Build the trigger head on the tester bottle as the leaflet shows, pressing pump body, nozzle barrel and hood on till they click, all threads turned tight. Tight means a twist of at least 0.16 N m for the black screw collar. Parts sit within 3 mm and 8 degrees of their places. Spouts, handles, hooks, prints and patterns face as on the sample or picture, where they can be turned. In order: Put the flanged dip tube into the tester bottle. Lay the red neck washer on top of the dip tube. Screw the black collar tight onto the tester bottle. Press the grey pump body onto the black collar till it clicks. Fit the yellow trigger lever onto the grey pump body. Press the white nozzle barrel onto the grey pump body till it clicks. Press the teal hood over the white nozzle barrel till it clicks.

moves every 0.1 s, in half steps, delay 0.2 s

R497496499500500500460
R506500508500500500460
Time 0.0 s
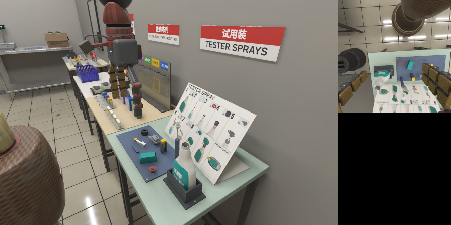C527 R474550369500600500447500585132e380433365

R519506522500500500460
R538514540
R554518557
R563522566502500499460
R566522567501500497460
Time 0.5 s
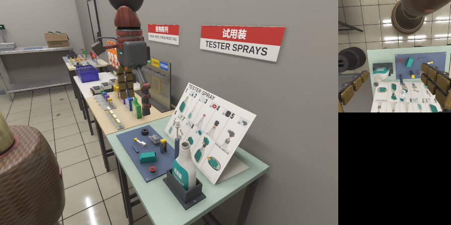C527 R480552375499600500447500585126e386434366

R566522567501500497460
R564520568501500497460
R564522568501500497460
R566524567501500497460
R557536558501500497460
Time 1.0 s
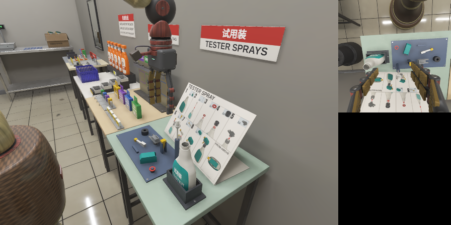C527 R498559393499600499447500585082e404442373

R542552545501500497466
R525554526
R509540511
R500520500
R497506497
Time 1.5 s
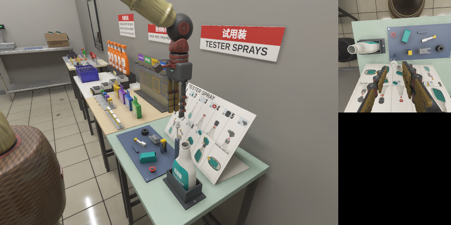C527 R511572405499600499447500585036e420452381

hold
hold
R498498501
hold
R496496500
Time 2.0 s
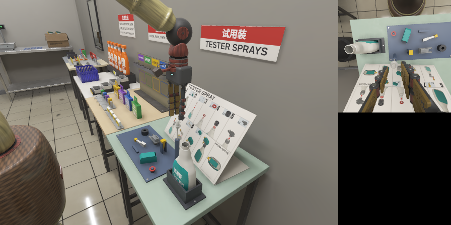C527 R511574405500600500447500585034e421453381

R496494500
R496494500
hold
hold
R497500499
R498514496
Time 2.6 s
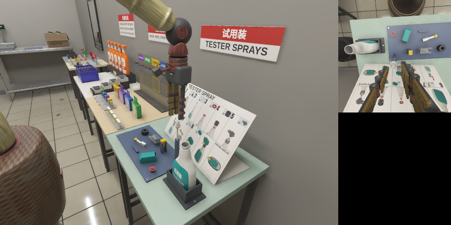C527 R510574405500600500447500585034e420453381

R499530494
R500536496
R499532498502500499475
R497518499
R496506500
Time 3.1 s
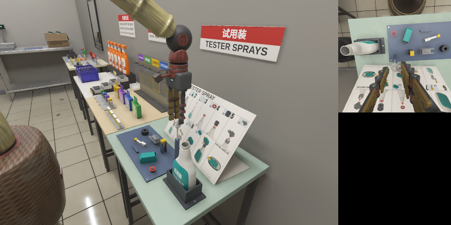C527 R511579404500600500447500585034e423455381

hold
hold
hold
hold
hold
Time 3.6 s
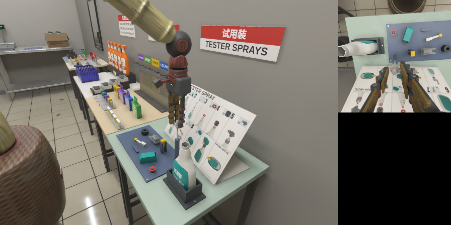C527 R510582404500600500447500585027e424456381

hold
R497474499
R497448499500500500497
R497424499
R496414500
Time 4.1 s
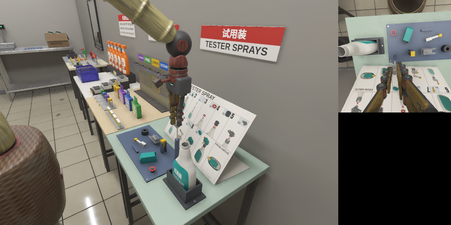C527 R511581404500600500447500585012e423455381

R498410501
R498408501
R497408499
R498410496500494500500
R500420485500470500500
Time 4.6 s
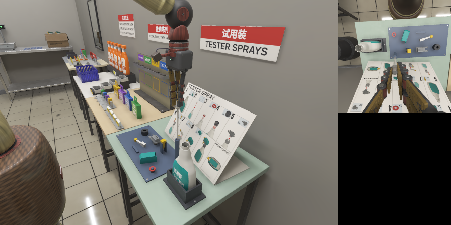C527 R510559404501600500447500585012e416448379

R500434471498446501500
R503454459498426501500
R505468454500416500500
R505476454500412500500
R505476454498410501500
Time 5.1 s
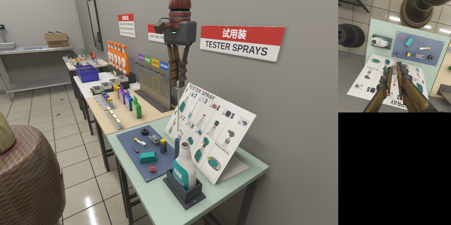C527 R511541399501600500421500561012e411444376

R503476453498410501500
R504476454500410500500
R504474454499412498500
R505474454499412498500
R504476454499410498500
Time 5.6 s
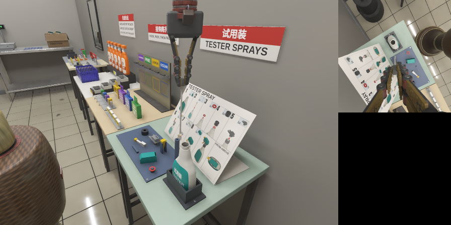C527 R513535386500600501401500483012e411443371

R504476454497410499500
R502476455497414499500
R503478459500420500500
R502490471500440500500
R499502483498464501500
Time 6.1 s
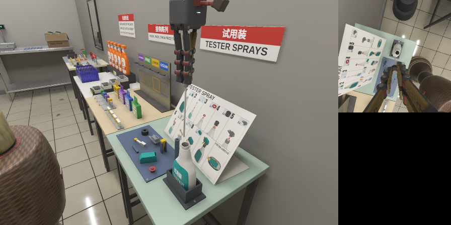C527 R515529373500600500445500417012e410442367

R498506495498484501500
hold
R496496500499500498500
hold
hold
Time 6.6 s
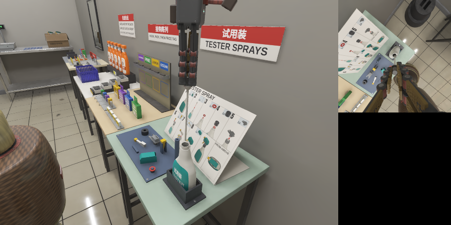C527 R516529369500600500473500404012e411443365

hold
hold
hold
R496496502
hold
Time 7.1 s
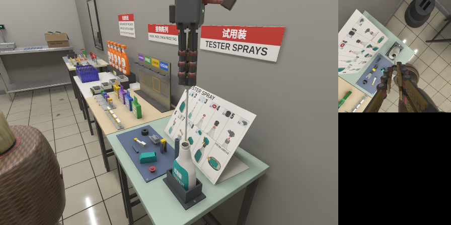C527 R516529369500600500473500404012e411443365

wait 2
R498508501
R499522503
R499530503
R498534501
R496556500
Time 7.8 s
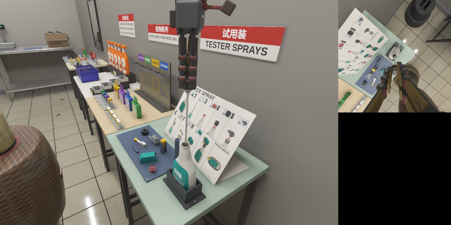C527 R516533369500600500473500404012e412443366

R496582500
R496596502
R498596501
R496596502
R496594502
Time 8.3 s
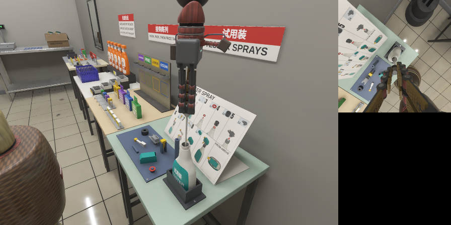C527 R516553369500600500473500404012e416447366

R496582502
R497564499
R497542499
R496526500500500500520
R496510502
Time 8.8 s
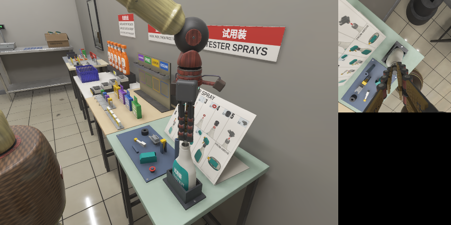C527 R516575369500600500473500404012e423454366

R496502502
hold
hold
hold
hold
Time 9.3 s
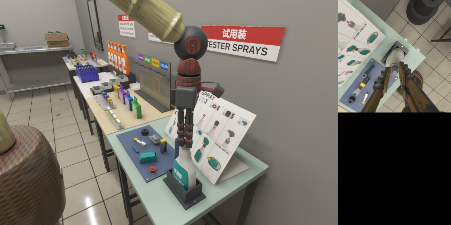C527 R516578369500600500473500404027e425455366

hold
hold
R498476501
R496452502
R493428503
R482426508500500500511
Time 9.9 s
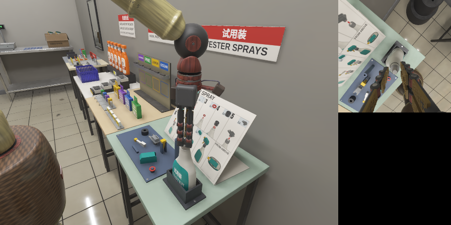C527 R516576369500600500473500404032e424455366

R465468520
R450526529
R445566534
R449578532
R448582530
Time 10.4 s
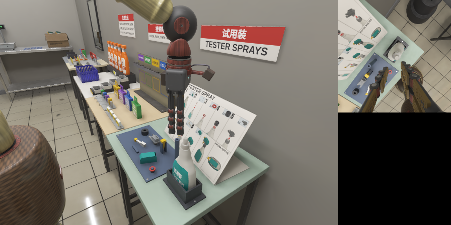C527 R508570374500600500473500404037e417449367

R448582530
R446580531
R446580531
R448580530
R453582528
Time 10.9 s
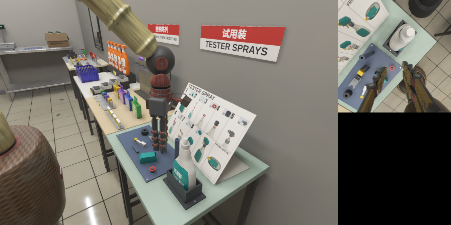C527 R495593382500600500473500404043e417452371

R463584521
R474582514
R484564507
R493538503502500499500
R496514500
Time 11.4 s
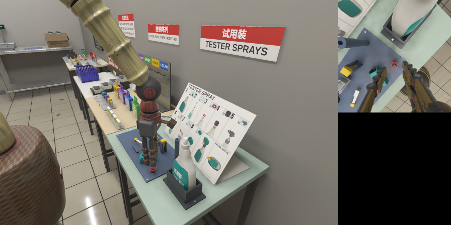C527 R486616388499600500473499404043e424460376

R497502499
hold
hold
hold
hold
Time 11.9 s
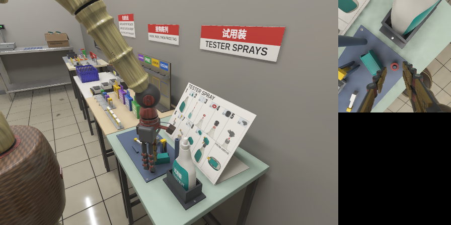C527 R485619388500600500473500404043e426464377

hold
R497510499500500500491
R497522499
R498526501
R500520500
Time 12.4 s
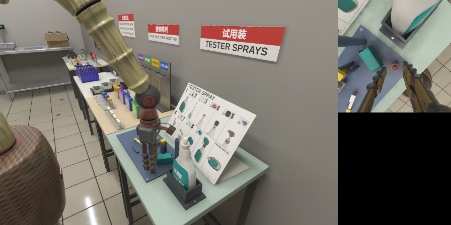C527 R485621388500600500473500404043e427464377

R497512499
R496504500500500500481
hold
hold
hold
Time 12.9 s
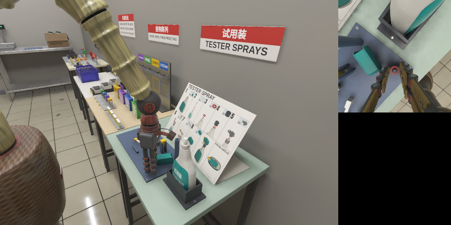C527 R485626388499600500473500404026e430468377

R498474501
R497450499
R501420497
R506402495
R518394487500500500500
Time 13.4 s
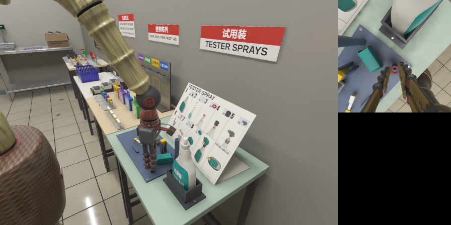C527 R485619388500600500473500404024e427464377

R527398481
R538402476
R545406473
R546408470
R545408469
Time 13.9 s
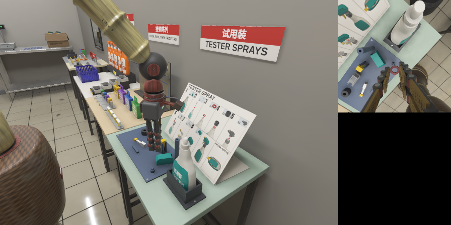C527 R492593384500600501473501404024e416452373

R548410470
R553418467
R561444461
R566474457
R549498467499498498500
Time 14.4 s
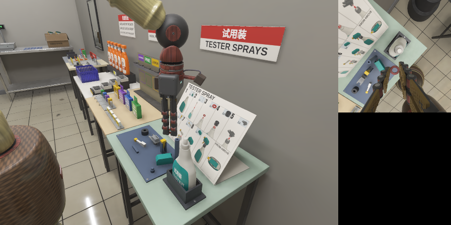C527 R506570375500600501473501404024e415448368

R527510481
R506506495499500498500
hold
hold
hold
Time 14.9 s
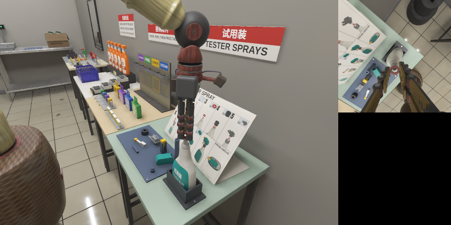C527 R516571369500600501474500404024e422453366

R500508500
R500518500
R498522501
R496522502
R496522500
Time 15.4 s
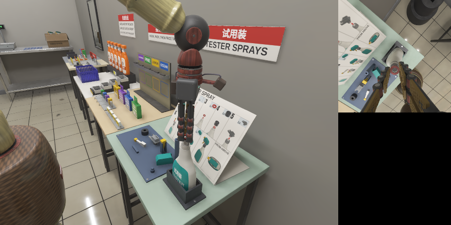C527 R516574369500600500474500404024e423454366

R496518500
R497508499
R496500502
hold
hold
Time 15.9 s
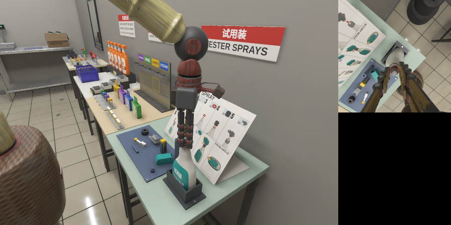C527 R516579369500600501474500404024e425456366

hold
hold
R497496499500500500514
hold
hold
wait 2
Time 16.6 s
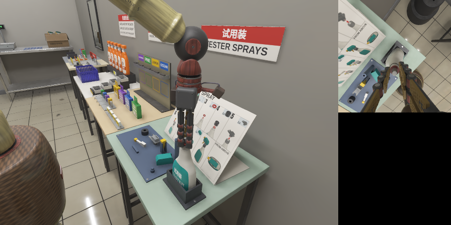C527 R516579369500600500474500404025e425456366

hold
hold
hold
R496474502
R496448502
R493424510
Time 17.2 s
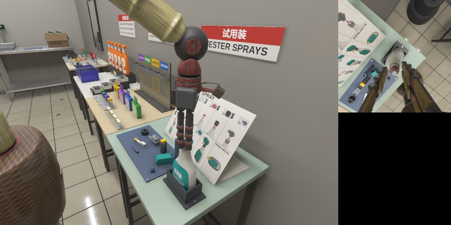C527 R516579369500600500474500404038e425456366

R483420521500500500518
R476442539
R468478554
R458512572
R452530583
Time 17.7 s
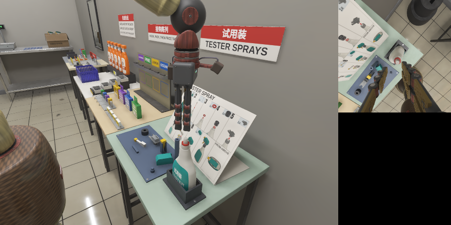C527 R514563373500600501474501404038e417449367

R450542589
R451546586
R450548584
R450546584
R450548584
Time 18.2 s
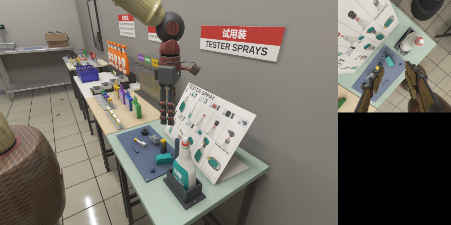C527 R502571395500600500474500404056e413448376

R450548584
R452550583
R452548583
R452548583
R452548583
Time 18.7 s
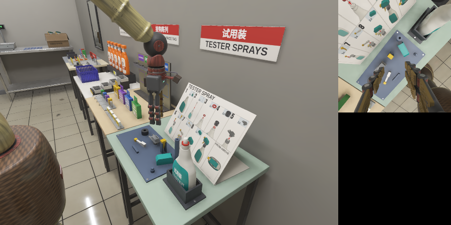C527 R490585418500600500474500404056e412451387

R452548583
R452548583
R452548583
R454550578
R462562566
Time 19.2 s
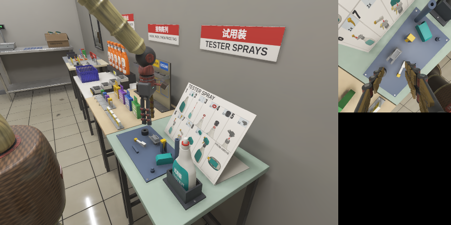C527 R477599441500600499474499404056e413457400

R472570550
R486562526
R496542506
R498518496
hold
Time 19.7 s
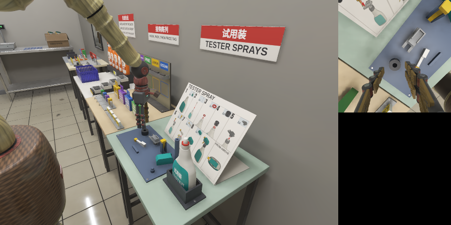C527 R469616457500600499474499404056e415467413

hold
hold
hold
hold
R500498496
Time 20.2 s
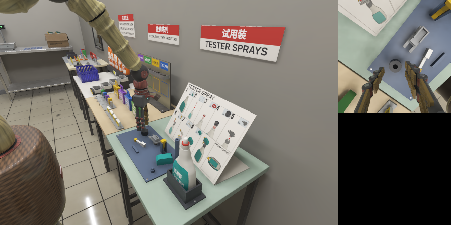C527 R468619457500600500474500404056e416469413

R502496495
hold
hold
hold
R498514496
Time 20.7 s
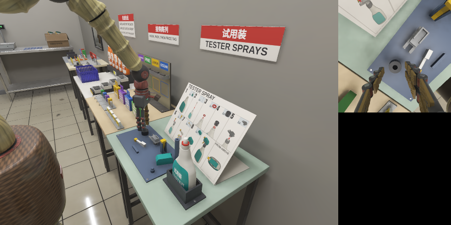C527 R469619457500600500474500404056e416469413

R498532496
R498538496
R501528497500500500473
R501516497
R499504498
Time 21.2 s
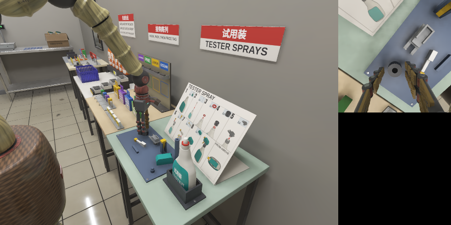C527 R469626456500600500474500404056e418472415

hold
R498496496
hold
hold
hold
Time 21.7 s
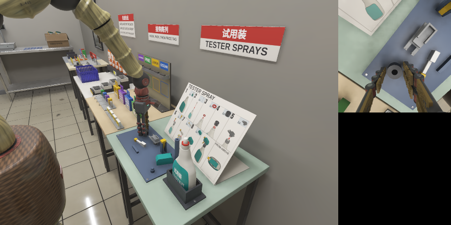C527 R469627456500600500474500404043e419474416

hold
R499474498
R501448493500500500492
R509420481
R515408465
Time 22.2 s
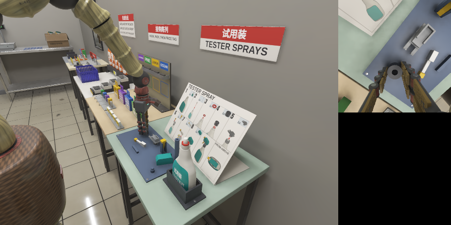C527 R469624456500600500474500404036e419473415

R527414444500500500500
R538428428
R544442418
R547446415
R546450413
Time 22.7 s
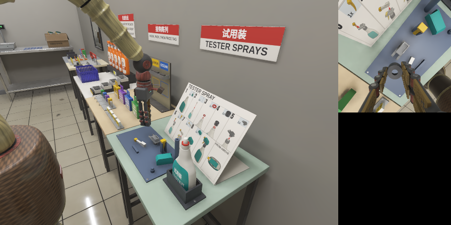C527 R476604444500600501474501404036e414460403

R545450411
R545448411
R544448414
R544450414
R546450413
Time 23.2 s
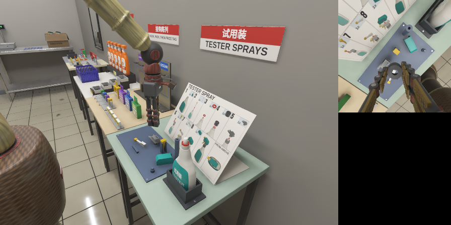C527 R488591421500600501474501404036e414454390

R546448413
R545448416
R545448416
R543450417
R544450414
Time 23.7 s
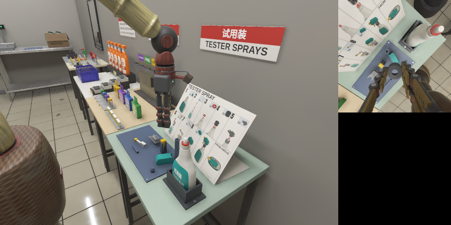C527 R500578398500600501474501403036e414450378

R544454414
R543470415
R541486422
R530500445
R515508471
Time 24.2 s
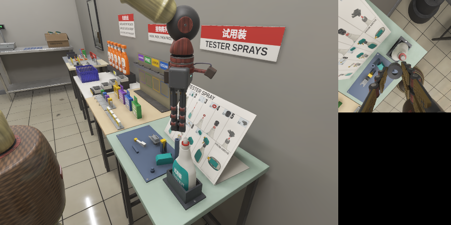C527 R513568375500600501474501403036e418450369

R502506490
hold
hold
hold
hold
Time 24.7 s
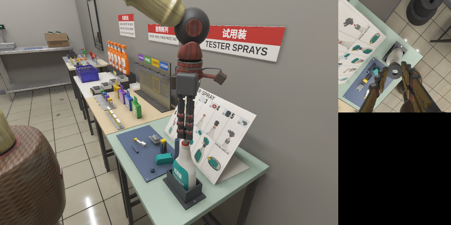C527 R516569369500600500474500404036e421452366

hold
R496496502
R495496504
hold
hold
